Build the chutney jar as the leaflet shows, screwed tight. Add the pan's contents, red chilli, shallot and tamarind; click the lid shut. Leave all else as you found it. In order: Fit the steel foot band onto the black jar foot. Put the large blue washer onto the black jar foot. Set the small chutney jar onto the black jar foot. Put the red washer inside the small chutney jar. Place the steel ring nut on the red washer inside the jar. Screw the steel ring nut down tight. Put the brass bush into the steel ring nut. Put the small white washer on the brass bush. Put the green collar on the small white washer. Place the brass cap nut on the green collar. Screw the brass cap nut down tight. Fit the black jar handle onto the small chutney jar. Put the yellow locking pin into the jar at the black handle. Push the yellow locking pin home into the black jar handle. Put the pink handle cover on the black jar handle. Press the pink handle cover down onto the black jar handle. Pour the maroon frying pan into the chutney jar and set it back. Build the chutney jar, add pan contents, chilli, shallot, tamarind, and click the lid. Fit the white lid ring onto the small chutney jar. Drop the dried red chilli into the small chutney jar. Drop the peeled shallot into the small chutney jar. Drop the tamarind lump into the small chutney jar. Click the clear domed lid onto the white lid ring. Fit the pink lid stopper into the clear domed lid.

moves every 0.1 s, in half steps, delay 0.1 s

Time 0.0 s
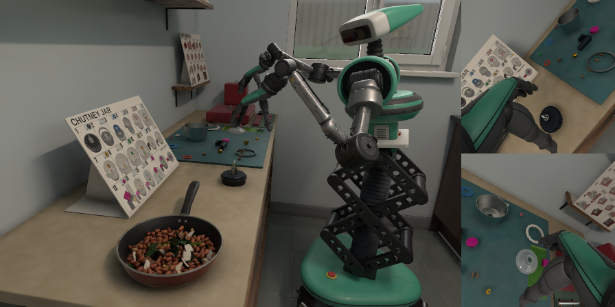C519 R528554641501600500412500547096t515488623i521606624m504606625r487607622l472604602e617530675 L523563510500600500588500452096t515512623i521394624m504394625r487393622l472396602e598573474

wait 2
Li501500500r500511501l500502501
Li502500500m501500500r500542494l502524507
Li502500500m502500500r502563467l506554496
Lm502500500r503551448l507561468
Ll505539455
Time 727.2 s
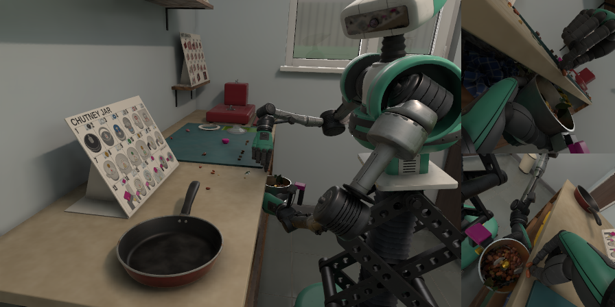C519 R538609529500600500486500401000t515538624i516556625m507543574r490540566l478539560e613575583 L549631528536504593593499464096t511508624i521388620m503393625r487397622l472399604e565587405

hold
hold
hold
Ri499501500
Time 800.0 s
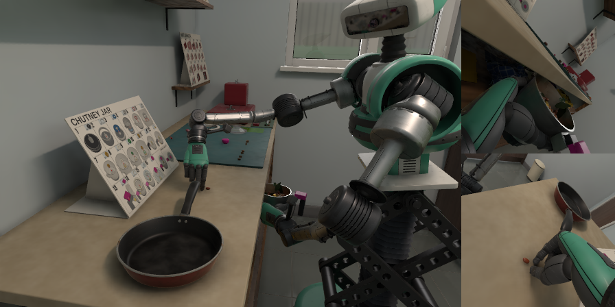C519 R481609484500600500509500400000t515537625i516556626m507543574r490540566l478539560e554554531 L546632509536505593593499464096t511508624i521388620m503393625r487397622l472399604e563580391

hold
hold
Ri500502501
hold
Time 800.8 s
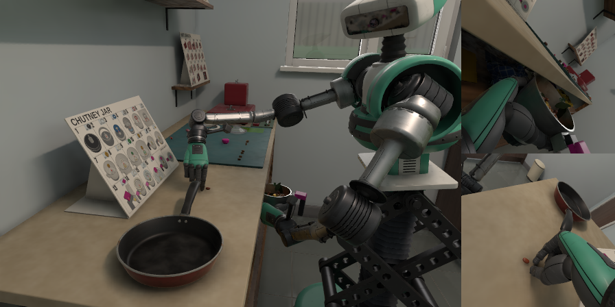C519 R481610484500600500509500400000t515538625i516556626m507543574r490540566l478539560e554554531 L546632509536505593593499464096t511508624i521388620m503393625r487397622l472399604e563580391

hold
hold
Rt500500499
hold
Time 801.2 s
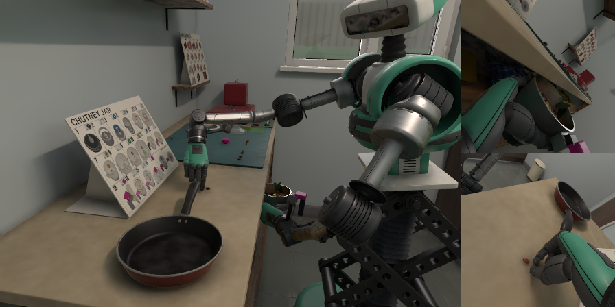C519 R481610484500600500509500400000t515538625i516557625m507543574r490540566l478539560e554554531 L546632509536505593593499464096t511508624i521388620m503393625r487397622l472399604e563580391

Ri499501500
hold
Rt500500501
R504504502i499501501 L500496498
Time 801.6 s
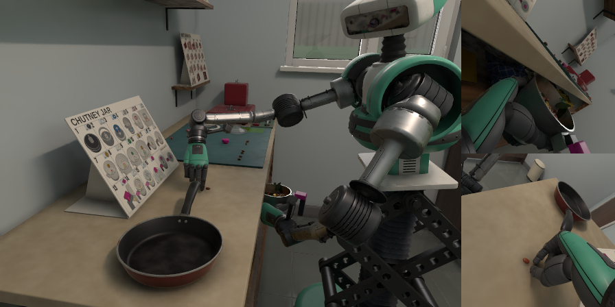C519 R481610484500600500509500400000t515538624i516556625m507543574r490540566l478539560e554554531 L546632509536505593593499464096t511508624i521388620m503393625r487397622l472399604e563580391

R512504503 L500496494
R522504504 L497498488
R532504503 L497498482
R539506505 L496498478
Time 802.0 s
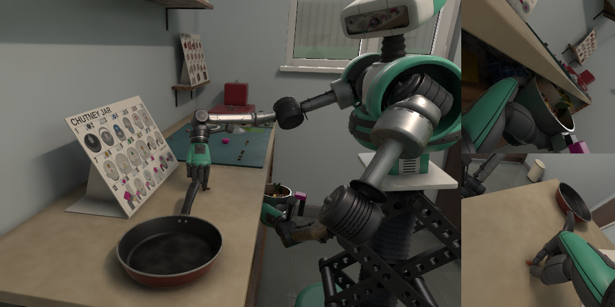C519 R484609485500600500509500400000t515538625i516557626m507543574r490540566l478539560e556557535 L545632507536505593593499464096t511508624i521388620m503393625r487397622l472399604e563580390

R543506505i499500500 L498496476
R545506504 L496496472
R543506505 L496498472
R543506505 L496498472
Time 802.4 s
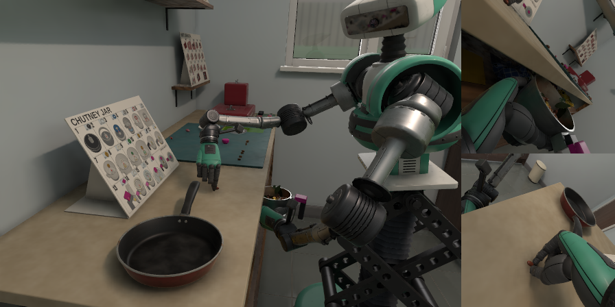C519 R492609485499600500509500400000t515538625i516556626m507543574r490540566l478539560e561564543 L544631501536505593593499464096t511508624i521388620m503393625r487397622l472398604e563578387

R543506505500502498500i500501500 L496498472
R543506505 L494496474e495486486
R543506507 L496496474e495486488
R543506507i500501500 L496496474e497488488
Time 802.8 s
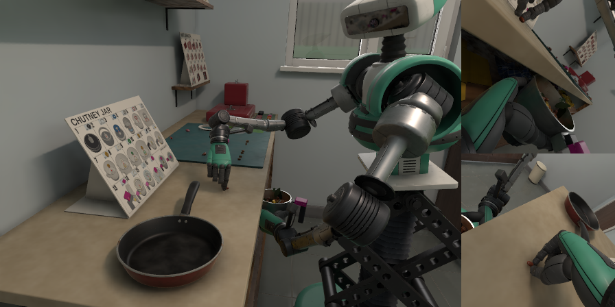C519 R500609486499600500508500400000t514538625i516556626m507543574r490540566l478539560e566570549 L543631496536505593593499464096t511508624i521388620m503393625r487397622l472398604e563575384

R543506505t501500500 L496498474e499490488
R543506505502502498500 L496498478e499492488
R543506505 L497496484e499494492
R543506505500502498500t502499500 L499496492e500496496
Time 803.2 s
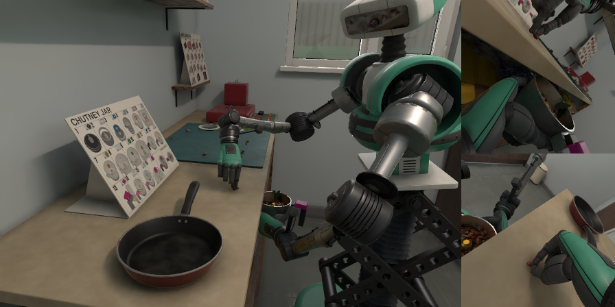C519 R508609487499600500507500400000t514539624i516555625m507543574r490540566l478539560e572574554 L543632491536504593593499464096t511508624i521388620m503393625r487397622l472398604e563573381

R543506505500502498500 L500496496
R543506505502504498500
R543504505t501499500
R541506505500504498500i499502500
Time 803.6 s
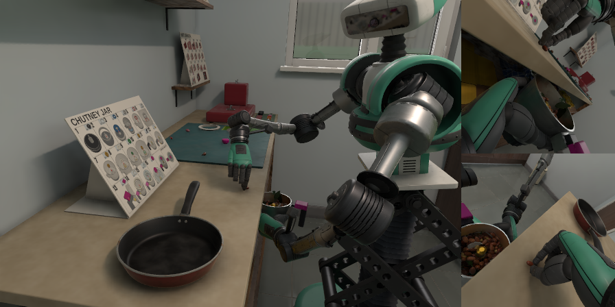C519 R516609487500600500505500400000t515538624i516555625m507543574r490540566l478539560e577576558 L543631490536505593593499464096t511508624i521388620m503393625r487397622l472398604e563572381

R541506505
R543504505
R542504503502504500500
R540504503
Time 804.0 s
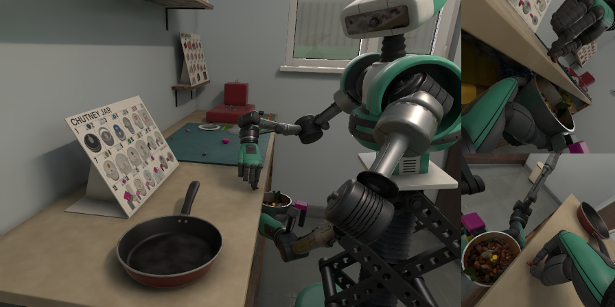C519 R524609488500600500504500400000t515538624i516556625m507543574r490540566l478539560e583579562 L542631490536505593593499464096t511508624i521388620m503393625r487397622l472398604e563572381

R540504503500504498500
R536504503
R528504504i499501501
R518504503
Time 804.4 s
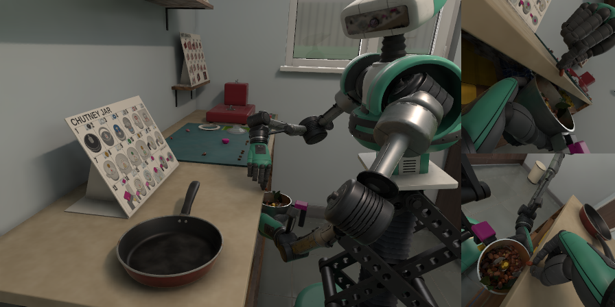C519 R532609488500600500501500400000t515538624i516557625m507543574r490540566l478539560e588580566 L542631490536505593593499464096t511508624i521388620m503393625r487397622l472398604e563572381

R510504501
Ri500499500
Rt501499501
R502504502
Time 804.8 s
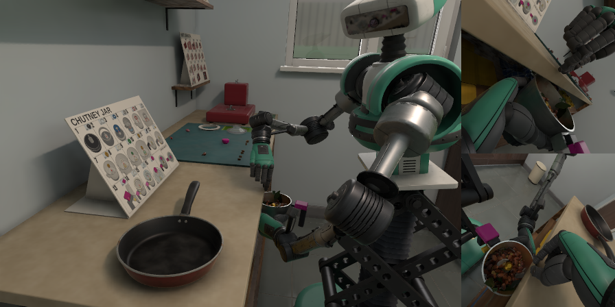C519 R533609489500600500501500400000t515538624i516557626m507543574r490540566l478539560e590580567 L542631490536505593593499464096t511508624i521388620m503393625r487397622l472398604e563572381

hold
hold
hold
Rt501498500
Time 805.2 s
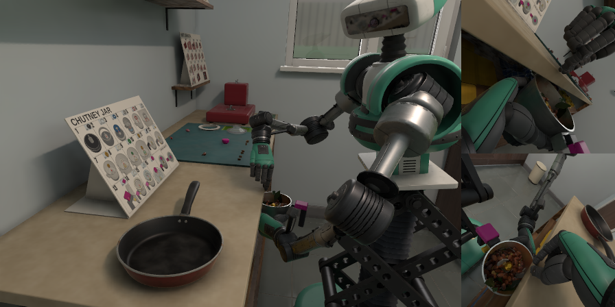C519 R533609489500600500501500400000t515538624i516556626m507543574r490540566l478539560e590580567 L543631490536505593593499464096t511508624i521388620m503393625r487397622l472398604e563572381

hold
hold
Rt502498501
hold
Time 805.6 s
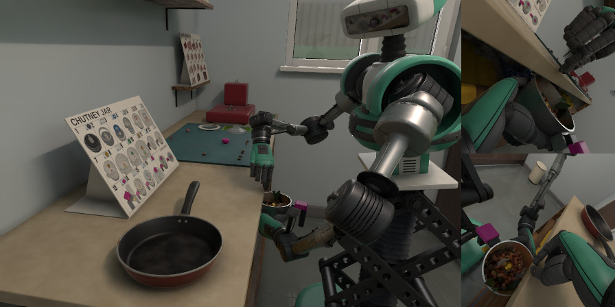C519 R533609489500600500501500400000t515538624i516556626m507543574r490540566l478539560e590580567 L543631490536505593593499464096t511508624i521388620m503393625r487397622l472398604e563572381

hold
Rt502497501
hold
hold
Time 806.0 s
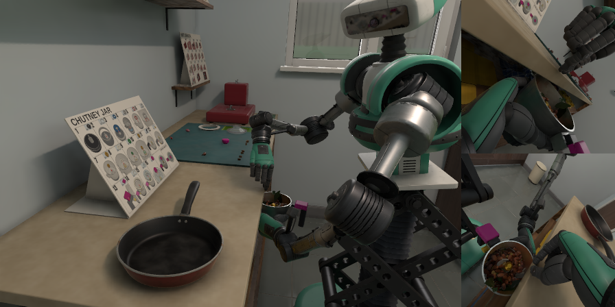C519 R533609489500600500501500400000t515538624i516556626m507543574r490540566l478539560e589580567 L543631490536505593593499464096t511508624i521388620m503393625r487397622l472398604e563572381

hold
hold
hold
hold
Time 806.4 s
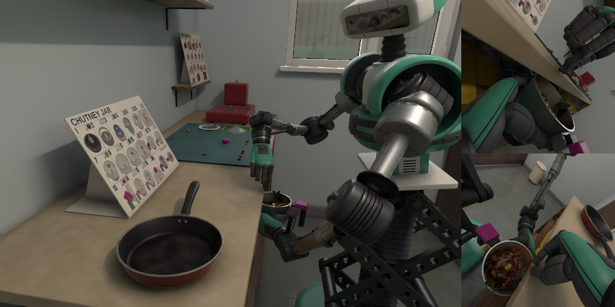C519 R533609489500600500501500400000t515538624i516556626m507543574r490540566l478539560e589580567 L543631490536505593593499464096t511508624i521388620m503393625r487397622l472398604e563572381

hold
hold
hold
hold
